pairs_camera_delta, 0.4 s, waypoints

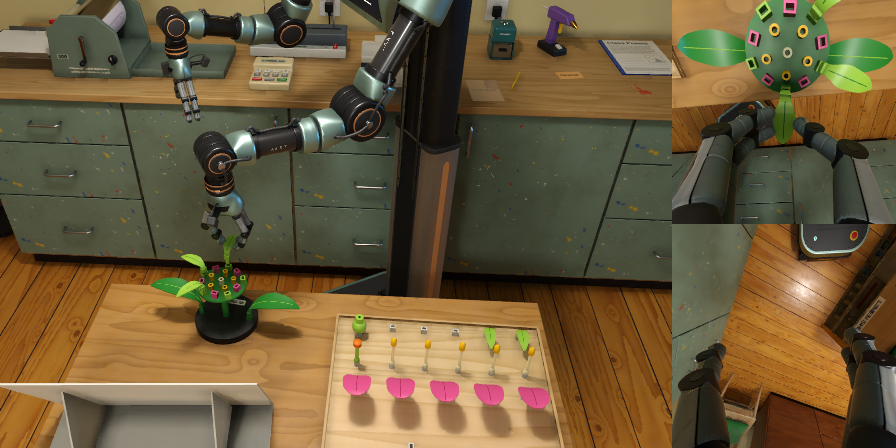R -420 -333 1810, 0 78 62, 44 56 -70, 126, tips 0 -75 146, 12 74 147, -12 74 147. L -236 35 1437, 2 74 67, -98 -13 16, 19, tips 0 19 146, 12 -18 147, -12 -17 147. Base. Camera 1111, 0 -78 -62

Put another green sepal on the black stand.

R: position x=+0 y=+0 z=+0 rotation rx=+0.1 ry=+0.0 rz=+0.0 | L: position x=-1 y=+6 z=+6 grip=-15 thumb thumb_x=+0 thumb_y=-6 thumb_z=-2 index index_x=+0 index_y=+5 index_z=-2 middle middle_x=+0 middle_y=+4 middle_z=-1 | base forward=+0 left=+0 turn_left=+0.0
